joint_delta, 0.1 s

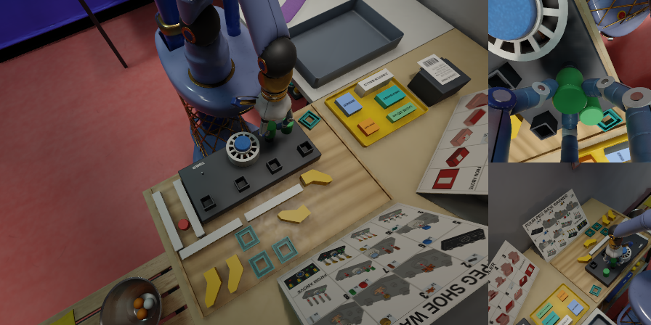R joints -28 8 -20 133 4 40 -117, 365 48 130, -1 0 -100, -52 85 1, 28, tips 0 -21 146, 19 11 145, -19 11 146. Torso joints 519. Base. Camera 670 -166 726, -37 14 -92, 48 87 -6

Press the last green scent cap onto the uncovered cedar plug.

R502509502504505487495485t500516493i486488492m516486490 B500500500
